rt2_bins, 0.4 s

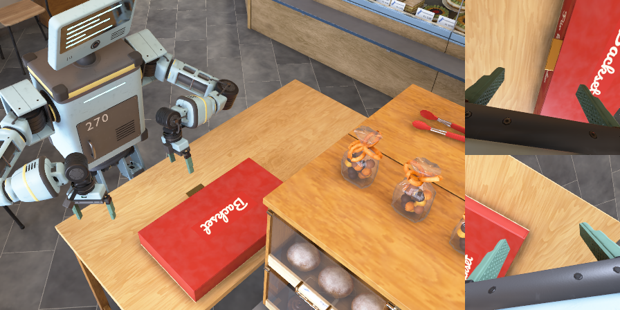R 386 -259 250, 13 -1 -99, -74 -67 -9, 108. L 353 123 200, 20 0 -98, 98 0 20, 110. Base. Camera 1409 -554 1433, -54 48 -69, 68 73 -2

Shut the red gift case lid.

1 128 128 128 128 128 128 5 128 128 128 128 128 128 0 128 128 128
